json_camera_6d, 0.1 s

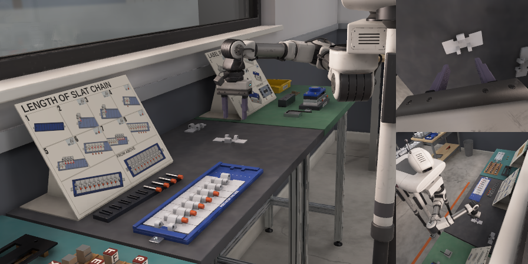R 127 -58 1596, 5 96 27, -89 -8 44, 57. Base. Camera 477, -5 -96 -28
{"arm": {"position": [0.127, -0.058, 1.596], "rotation": [-0.447, 0.264, -0.855, -0.893, -0.083, 0.442], "gripper": 0.057}, "base": [0.000, 0.000, 0.000]}

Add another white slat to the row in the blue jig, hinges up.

{"arm": {"position": [0.127, -0.058, 1.595], "rotation": [-0.447, 0.265, -0.855, -0.893, -0.083, 0.441], "gripper": 0.057}, "base": [0.002, -0.005, 0.000]}
